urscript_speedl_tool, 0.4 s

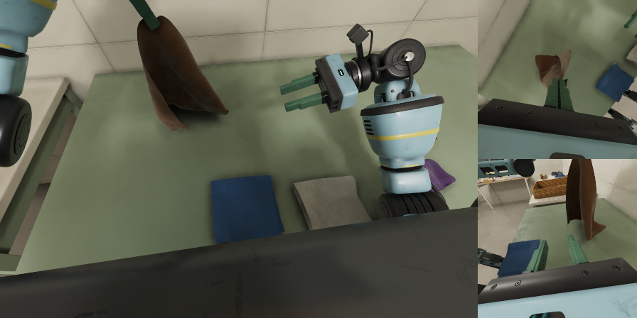R 109 295 344, -94 33 -9, -13 -11 99, 39. L -163 170 411, 24 94 26, 50 11 -86, 2. Base. Head -8 58. Camera 1282, 0 85 53, 100 0 0

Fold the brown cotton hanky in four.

speedl(in_tool([0.000, 0.000, 0.000, 0.00, 0.00, 0.00]), a=5) # right
rq_move(165) # right
speedl(in_tool([0.005, 0.049, -0.122, -0.16, 0.09, 0.25]), a=5) # left
rq_move(255) # left
set_base([0.000, 0.000, 0.000])
set_head([0.00, 0.00])
